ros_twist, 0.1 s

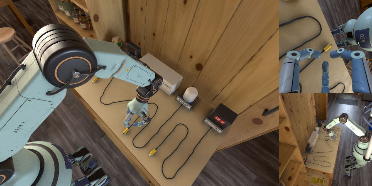R 382 -117 882, -57 -7 -82, -49 83 27, 27, tips 0 -22 133, 18 11 133, -18 11 133. Base. Camera 242 -315 1553, 38 37 -85, 72 -70 1

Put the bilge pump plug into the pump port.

twist: {linear: {x: -0.006, y: -0.004, z: -0.024}, angular: {x: 0.04, y: 0.06, z: -0.01}}
gripper: {position: 0.027}
thumb: {thumb_x: 0.000, thumb_y: 0.000, thumb_z: 0.000}
index: {index_x: 0.000, index_y: 0.000, index_z: 0.000}
middle: {middle_x: 0.000, middle_y: 0.000, middle_z: 0.000}
cmd_vel: {linear: {x: 0.000, y: 0.000}, angular: {z: 0.00}}
